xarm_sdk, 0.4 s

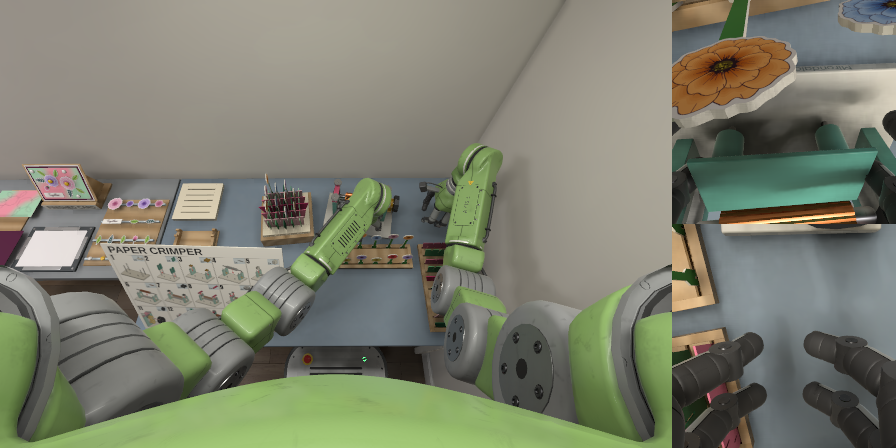R 526 -295 103, 3 15 -99, 99 -16 0, 24, tips 18 -20 147, 18 20 146, -18 20 146, -18 -20 146. L 534 -73 62, 30 5 -95, 18 98 10, 121, tips 19 69 146, 18 -69 146, -18 -56 146, -18 61 147. Base. Head 0 62. Camera 99 -2 850, 47 0 -88, 0 -100 0
right.set_servo_cartesian([526.3, -294.7, 102.9, 179.8, -8.7, 81.0])
right.set_gripper_position(162)
right.move_thumb(18.5, -19.8, 146.7)
right.move_index(18.4, 20.3, 146.4)
right.move_middle(-18.4, 20.0, 146.5)
right.move_ring(-18.4, -19.9, 146.4)
left.set_servo_cartesian([533.9, -73.2, 62.2, 173.9, 16.5, 168.0])
left.set_gripper_position(816)
left.move_thumb(18.9, 68.5, 146.2)
left.move_index(18.4, -68.5, 146.2)
left.move_middle(-18.4, -56.2, 146.3)
left.move_ring(-18.4, 61.2, 146.7)
base.move(0.0, 0.0, 0.0)
head.move(0.0, 62.0)

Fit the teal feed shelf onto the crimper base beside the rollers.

right.set_servo_cartesian([526.1, -294.5, 103.0, 179.8, -8.7, 81.0])
right.set_gripper_position(163)
right.move_thumb(18.9, -20.1, 146.8)
right.move_index(18.4, 20.4, 146.3)
right.move_middle(-18.4, 20.3, 146.5)
right.move_ring(-18.4, -20.2, 146.5)
left.set_servo_cartesian([533.6, -73.2, 61.0, 173.9, 16.6, 168.0])
left.set_gripper_position(818)
left.move_thumb(18.9, 68.6, 146.1)
left.move_index(18.4, -68.9, 146.1)
left.move_middle(-18.4, -43.2, 147.3)
left.move_ring(-18.4, 44.2, 148.6)
base.move(0.0, -0.2, 0.0)
